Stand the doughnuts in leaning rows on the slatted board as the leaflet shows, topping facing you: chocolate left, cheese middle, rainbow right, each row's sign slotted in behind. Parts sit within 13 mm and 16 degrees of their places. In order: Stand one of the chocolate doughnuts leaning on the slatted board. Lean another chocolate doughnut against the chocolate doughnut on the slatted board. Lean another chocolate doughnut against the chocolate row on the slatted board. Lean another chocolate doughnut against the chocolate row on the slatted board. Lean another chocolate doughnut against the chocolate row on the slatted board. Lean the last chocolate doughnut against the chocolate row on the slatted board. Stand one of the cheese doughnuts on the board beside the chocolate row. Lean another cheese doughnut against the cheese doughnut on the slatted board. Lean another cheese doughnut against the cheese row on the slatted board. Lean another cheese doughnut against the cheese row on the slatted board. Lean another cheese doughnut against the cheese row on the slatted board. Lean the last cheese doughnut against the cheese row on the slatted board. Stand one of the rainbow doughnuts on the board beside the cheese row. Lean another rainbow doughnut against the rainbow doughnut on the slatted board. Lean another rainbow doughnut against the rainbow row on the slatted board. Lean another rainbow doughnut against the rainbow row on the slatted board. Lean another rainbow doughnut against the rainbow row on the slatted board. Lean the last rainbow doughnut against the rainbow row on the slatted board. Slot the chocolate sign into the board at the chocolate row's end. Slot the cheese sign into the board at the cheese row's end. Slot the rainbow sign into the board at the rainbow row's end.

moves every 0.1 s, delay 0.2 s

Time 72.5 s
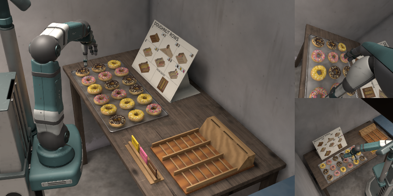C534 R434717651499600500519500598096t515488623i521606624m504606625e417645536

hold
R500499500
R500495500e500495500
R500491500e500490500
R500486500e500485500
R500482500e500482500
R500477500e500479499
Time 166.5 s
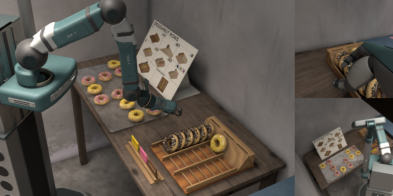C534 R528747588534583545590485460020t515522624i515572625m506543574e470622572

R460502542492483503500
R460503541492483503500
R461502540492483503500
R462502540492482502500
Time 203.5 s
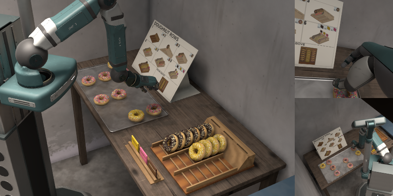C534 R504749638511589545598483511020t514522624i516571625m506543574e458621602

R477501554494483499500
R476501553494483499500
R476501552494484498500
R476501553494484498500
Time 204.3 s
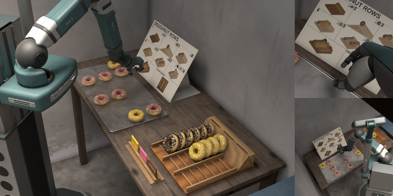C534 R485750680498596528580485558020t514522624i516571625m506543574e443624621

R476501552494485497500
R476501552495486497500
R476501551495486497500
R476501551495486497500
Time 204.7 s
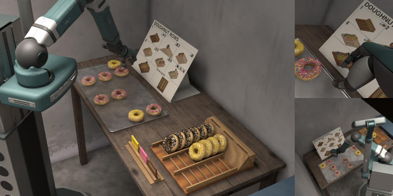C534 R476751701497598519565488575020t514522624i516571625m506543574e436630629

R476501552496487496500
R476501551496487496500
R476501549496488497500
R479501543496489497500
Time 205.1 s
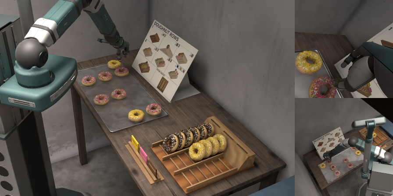C534 R465752725499600510547492588020t514522624i516571625m506543574e430639636

R483501535497491497500
R489501523499495498500
R495500510500498499500
hold
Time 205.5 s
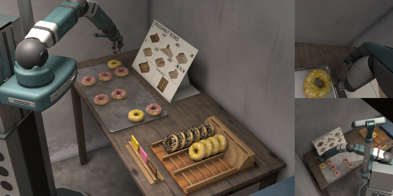C534 R458753739502600505535495593020t514522624i516571625m506543574e426651640

hold
hold
hold
hold
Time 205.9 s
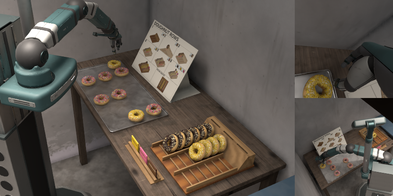C534 R458753740502600505534495594020t514522624i516571625m506543574e425652641

R499500499
hold
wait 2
R499511499499500501500
R498524498497500501500
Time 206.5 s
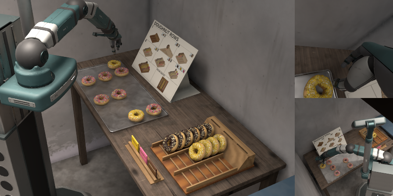C534 R458753740502600505534495594020t514522624i516571625m506543574e425651641

R498533498496500501500
R499534499497500501500
R499530499
R499522499
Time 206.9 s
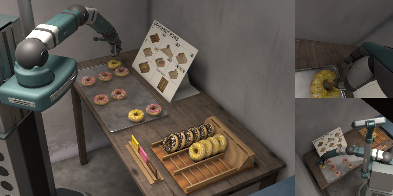C534 R457766739500600500534500594020t514522624i516571625m506543574e426662641

R500511500
R500504500500500500500
hold
hold
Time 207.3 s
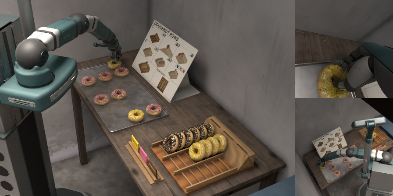C534 R457770739500600500534500594020t514522624i516571625m506543574e425669641

Rt501505500i500496500
hold
Ri500495500
Rt500504500i500495500
Rt500501500i500498500
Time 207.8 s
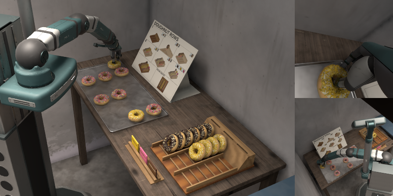C534 R457771739500600500534500594015t515526624i516568625m506543574e425669641

Rt500505499i500495499m500500497
R500498499
R500488499t501507498i501493498m500500497
R501475496m500500497
R506465487501503501500m500500497
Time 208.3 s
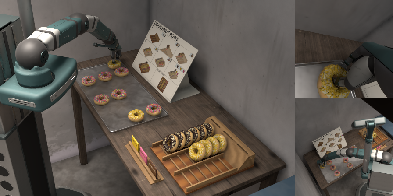C534 R457767739500600500534500594013t515527624i515566625m507544571e426667641

R511463475502506502500t500507499m500500497
R517471462504509502500m500500497
R521482453505512503500i500494499m500500497
R524491449505513503500
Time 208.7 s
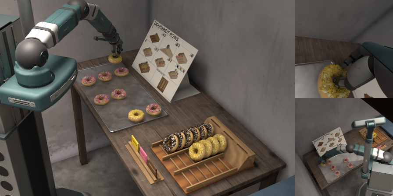C534 R462755727498600505543496590013t515527624i516566625m507544567e428646638

R524494448504514503500m500501498
R524496447504514503500
R525496447505514503500
R525497447505515503500
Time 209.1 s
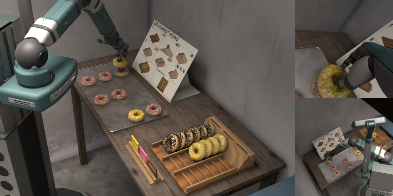C534 R470752709496599512558492581013t515528624i515566625m507544565e434632631

R525497447505515503500
R525497447505515503500
R525496447506515502500
R524497446506516502500
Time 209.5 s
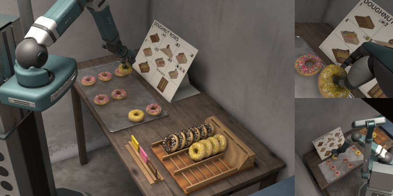C534 R481751685495597523576489564012t515528624i515566625m507545565e441624623

R524497447506516502500
R524497446506516502500
R524496447506516502500
R524497446506517501500
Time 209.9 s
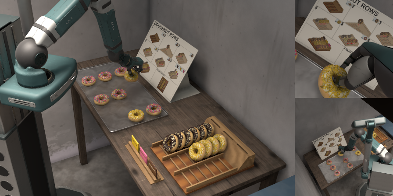C534 R489749666498595531588486546012t515528624i515566625m507545565e448620614

R524497447507517501500
R524497447507517501500
R524496447507517500500
R524496446507517500500
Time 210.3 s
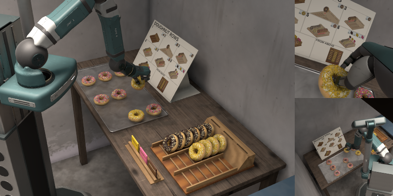C534 R499748645505591540596485522012t515528624i515566625m507545565e455619604

R523497446507518500500
R523497446507518500500
R523497446507517499500
R523497446506517499500
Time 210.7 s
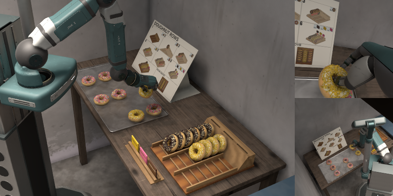C534 R508746624516587547599484495012t515528624i515566625m507545565e462619593

R523497446507517499500
R523497446507518498500
R522497447507517498500
R522497447507517498500
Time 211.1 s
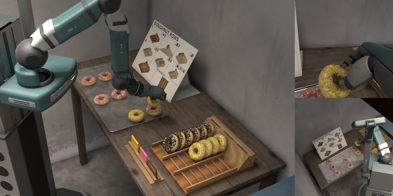C534 R518744603530581550594484470012t515528624i515566625m507545565e467620580

R522497447507517497500
R522497446507516497500
R522497446506516497500
R522497447506515496500
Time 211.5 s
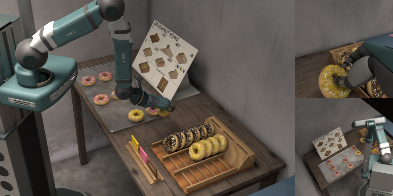C534 R529743579546574549582486444012t515528624i515566625m507545565e471622568

R521497447506515496500
R521498447507515496500
R521500448506514496500
R520507450506513496500
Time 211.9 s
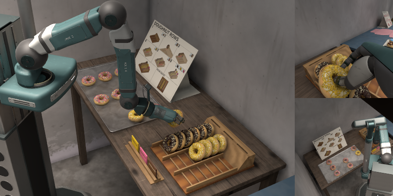C534 R538741558560566545568488427012t515528624i515566625m507545565e472625556

R519515453505512496500
R516523458504510496500
R514528465504508497500
R509527474503506498500
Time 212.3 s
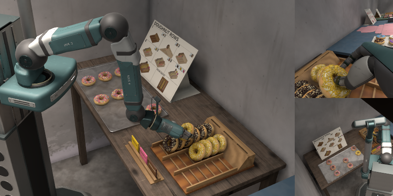C534 R546747542569560540556490418012t515528624i515566625m507545565e475634546

R506522482502504498500t501507498i501493498
R502512491
R500504496
hold
